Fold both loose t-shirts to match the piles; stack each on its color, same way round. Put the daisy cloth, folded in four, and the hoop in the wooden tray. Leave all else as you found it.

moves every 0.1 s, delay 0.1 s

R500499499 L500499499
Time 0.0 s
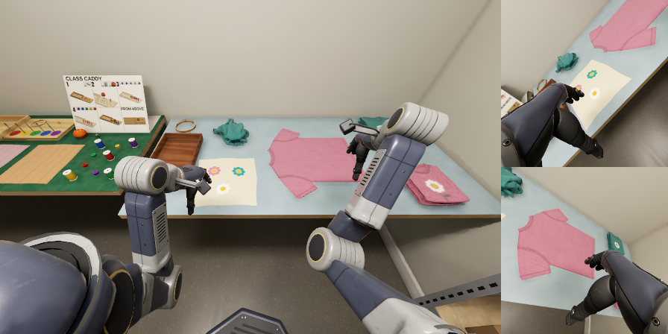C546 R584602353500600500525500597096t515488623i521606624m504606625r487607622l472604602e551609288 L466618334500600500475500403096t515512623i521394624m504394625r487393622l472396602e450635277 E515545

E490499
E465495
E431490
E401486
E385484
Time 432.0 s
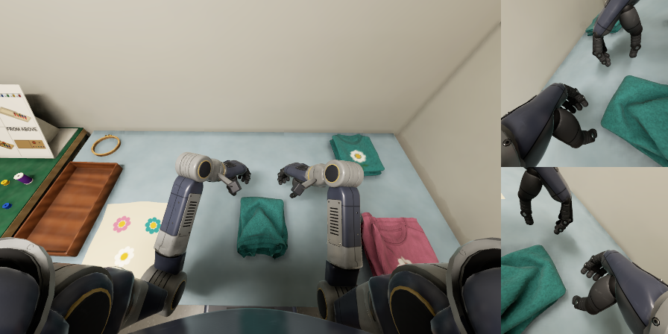C555 R536648328489599490453504588046t515516624i521577625m504577626r488577621l472579609e558636246 L497647329509599489439496421047t515484624i521422626m504421626r487421622l473419609e453635253 E500555

R486514497496507500500 L516514498495502500500
R488515498496506500500 L514515498496502501500
R489517498497504500500 L511517499497502501500
R490519499498503500500 L510519499
R493520499 L507520499
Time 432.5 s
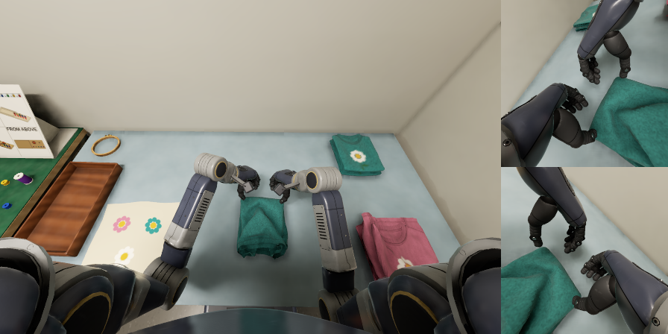C555 R530657327488598484462511592046t515516624i521577625m504577626r488577621l472580609e558636243 L504656329507598481436489424047t515484624i521422626m504421626r487421622l473419609e453635256 E500555

R497521499 L503521499
R499520499 L501520499
R500517499 L500517499
R500513499 L500513499
R500509499 L499510499
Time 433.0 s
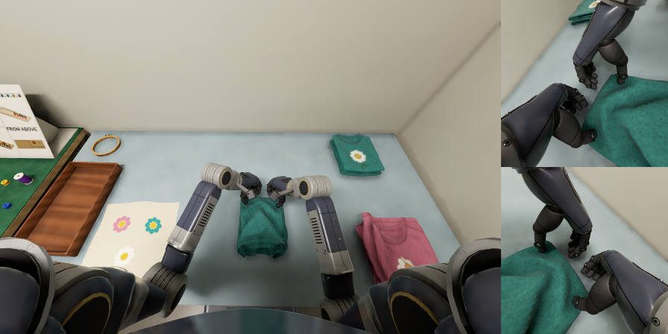C555 R528667327488598483463511592046t515516625i521577625m504577626r488578621l472580609e559636239 L506667329507598481436489424047t515484624i521422626m504421626r487421622l473419609e453635253 E500555

R500505499
L499503499
Rt500501500
hold
Rt500502500m500502501 Lt499500500
Rt500505500i500496500m500497501r500496500l500496500 Lt500495500i500505500m500503501r500504500l500503500
R501503497t500506500i500495500m500496501r500495500l500495500 L499503498m500504501r500505500l500504500
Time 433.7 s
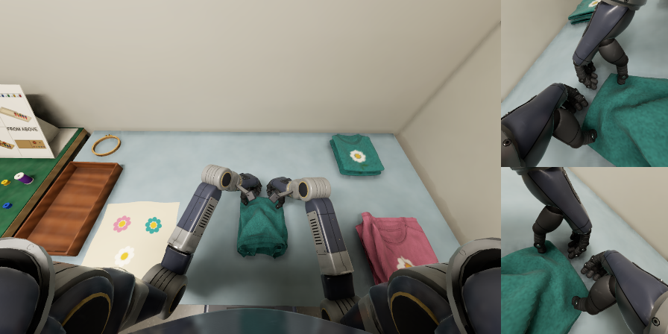C555 R528668328487598485463510592046t515515625i521577625m504576625r488577621l472579609e559636239 L506668330507598482436490424048t515485624i521422626m504422625r487422622l473419609e453635253 E500555

R501503496498500499500i500495500r500495500l500495500 L498503497498500501500t500495500i500506500m500505500r500505500l500504500
R501504496497500499500t499505500i500495500m500495500r500495500l500495500 L497503496t500495500i500506500m500505500r500505500l500504500
R501504496497500499500t499505500i500495500m500495500r500495500l500495500 L497503496498500502500i500506500m500505500r500505500l500504500
R502503495497500499500t499505500i500495500r500495500l500495500 L497502496497500502500t499496500i500506500m500504501r500505500l500504500
R502503495497500499500t499506500i500495500m500496501r500495500l500495500 L498502496497500502500t499496500i500506500m500504501r500505500l500505500
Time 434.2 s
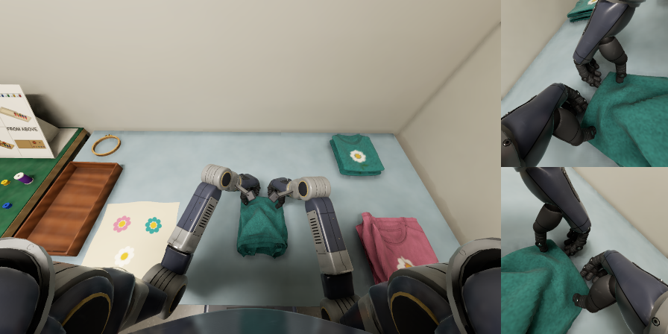C555 R529668326489598482463513592033t516521625i521568625m504569624r488569621l472571609e559636239 L505668329505598480436488424032t516479624i521432626m504430625r488430622l472426609e453635253 E500555

R501503496497500499500t499506500i500495500m500497501r500495500l500495500 L497502496497500502500t499496500i500506500m500504501r500505500l500505500
R501503496496500499500t499506500i500495500m500496501r500495500l500495500 L497502496497500502500t500495500i500506500m500505500r500505500l500505500
R501503495495500499500t499507500i500495500m500496501r500495500l500495500 L497502496497500503500t500495500i500506500m500505500r500505500l500505500
R501503495495500498500t499507500i500495500m500496501r500495500l500495500 L498502496496500504500t500495500i500507499m499505500r500505500l500505500
R501503496495500498500t499507499i500494499m500496500r500495500l500495500 L498502497495500504500t499495500i500507499m499504500r500505500l500506500
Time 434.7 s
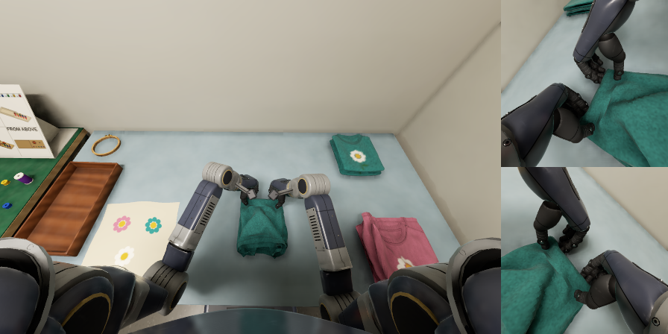C555 R529668325490597476464519591018t516529625i521562626m504562625r488561622l472562609e559636241 L504668327502597475437482425018t516472625i521440626m504438625r488438622l472434609e453635254 E500555

R501503496494500498500t500508499i500493499m500496500r500495500l501495500 L498502497495500504500t499495500i500507500m500504501r500505500l500506500
R502503496495500498500t500508499m499496500r500495500l501494500 L497501497496500503500t499494500i500507500m500504501r500505500l500506500
R502502496497500498500t499502500i500494500m499496501r500495500l500495500 L497501496497500502500t499494499i499510498m500504500r500505500l500506500
R502502495498500499500t499501499m500496500r500495500l500495500 L497502496t499493499i499506498m500505500r500505500l500506500
R502503495i500498499m500495500r500495500l500495500 L497502496t499493499m500505500r500505500l501506500
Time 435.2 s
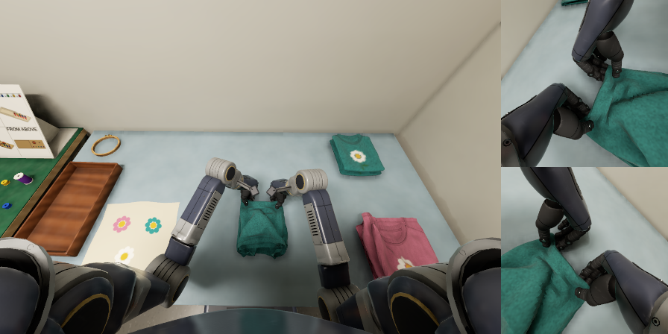C555 R529668323494595469464527590010t516532626i522558627m504556625r488553622l472554609e558636244 L503668326497595468438474426007t516467625i522445627m504444625r488446622l472444610e454634258 E500555

R502503496m500495500r500495500l500496500 L497501497500500501500t499498500m500505500r500506500l501506500
Rm500495500 Lt499498499m500506500
R502502497m500494499 Lt499494498i500505498m500502499
Rt499509498i499495499m500498499 Lt500481494i499511496m501504497
Rt500522493i499489496m501495497 Lt502470489i498517493m501506496
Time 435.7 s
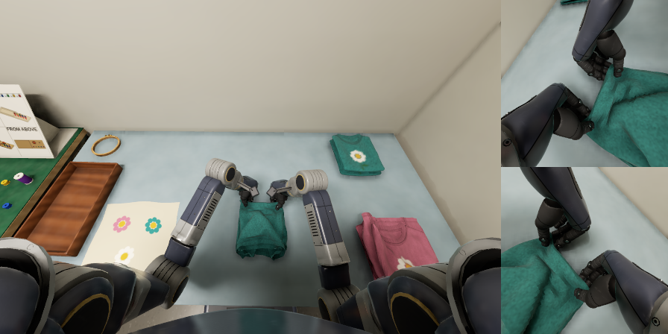C555 R530668323493595469464527589009t517530625i522557626m503551626r488547622l472549609e558636244 L503668325497595468438473426004t516468625i521448626m504449626r487453622l473451610e454635257 E500555

Rt502533487i498483493m501492495 Lt503462483i497521491m501509495
Rt502534485i498482492m501491495
Rm501491495
Ri502482492m501490495
Rt501532485 Lt503464483m500510495
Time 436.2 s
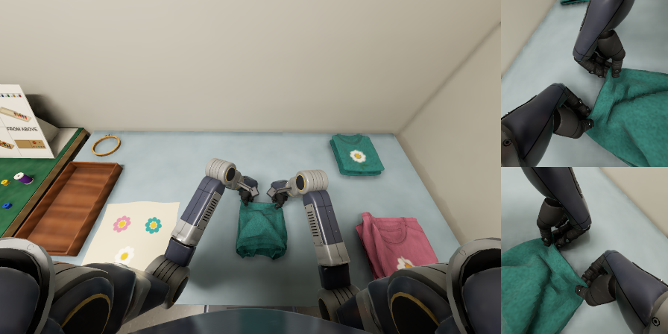C555 R530669322493595468464527589002t518536624i517555625m504551625r488547622l472549609e558636244 L503668325497595468438473426002t517465625i522448626m505449626r487453622l473451610e454635258 E500555

Rt501532485
Ri495484493
Rt498534484 Li496522490
R500499498501499500500i494484493 L498498498t503463483
R501495497502499501500m502491496 L498494497501500499500
